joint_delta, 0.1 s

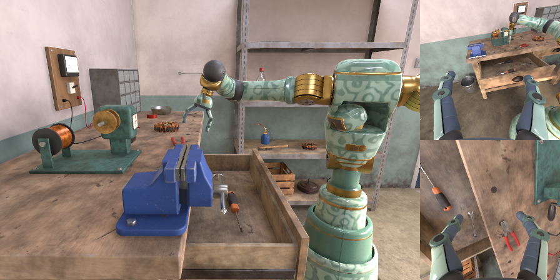R joints 122 100 -99 106 -108 99 -98, 298 -493 1002, 16 -30 -94, 15 -93 32, 68, tips 0 -40 97, 0 39 97. L joints 47 33 11 125 -71 88 -111, 331 123 1152, 21 -96 -21, -97 -18 -17, 83, tips 0 50 96, 0 -49 97. Torso joints 338. Camera 992 -191 1162, -90 -33 -27, -34 94 0

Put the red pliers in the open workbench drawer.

R525527500439489554347501t500500500i500501500 L499500500500500500499500
